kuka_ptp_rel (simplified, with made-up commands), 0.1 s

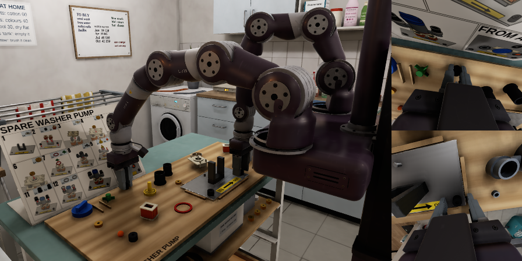R joints -19 23 55 100 17 1 1, 319 -99 39, 1 1 -100, 1 -100 -1, 50. L joints 4 69 15 52 0 44 -4, 582 225 29, 0 0 -100, 1 -100 0, 17. Torso joints 825. Base. Camera -159 744 482, 61 -74 -29, -77 -63 -1

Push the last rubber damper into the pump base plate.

R: PTP_REL {A1 0.24, A2 0.57, A3 -3.27, A4 2.70, A5 -1.26, A6 0.06, A7 0.02}
L: PTP_REL {A1 -0.32, A2 -1.70, A3 0.39, A4 1.29, A5 -0.01, A6 0.00, A7 0.33}
L: GRIP(0.2)
